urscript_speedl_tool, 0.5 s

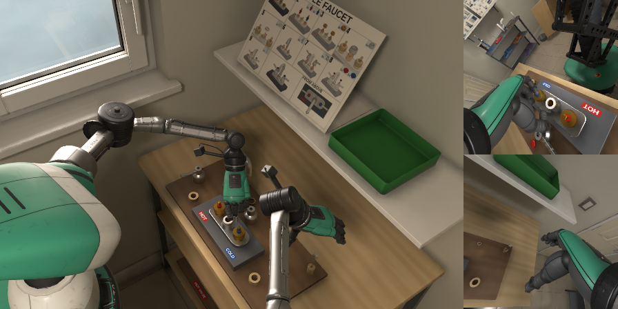R 200 910 597, 0 100 0, 95 0 31, 96, tips 15 -12 123, 21 106 124, 4 106 125, -13 107 122, -28 104 102. L 13 1110 820, 0 100 1, -5 -1 100, 23, tips 16 -20 107, 17 -73 108, 6 -43 74, -10 -40 66, -22 -39 59. Base. Camera 1237, 1 73 69, 100 -2 0

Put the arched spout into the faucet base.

speedl(in_tool([0.000, 0.000, 0.000, 0.00, 0.00, 0.00]), a=5) # right
rq_move(0) # right
set_thumb([0.000, 0.000, 0.000]) # right
set_index([0.000, 0.000, 0.000]) # right
set_middle([0.000, 0.000, 0.000]) # right
set_ring([0.000, 0.000, 0.000]) # right
set_little([0.000, 0.000, 0.000]) # right
speedl(in_tool([0.000, 0.009, -0.019, 0.00, 0.00, 0.00]), a=5) # left
rq_move(193) # left
set_thumb([0.000, 0.000, 0.000]) # left
set_index([0.000, 0.000, 0.000]) # left
set_middle([0.000, 0.000, 0.002]) # left
set_ring([0.000, 0.000, 0.000]) # left
set_little([0.000, 0.000, 0.000]) # left
set_base([0.000, 0.000, 0.000])
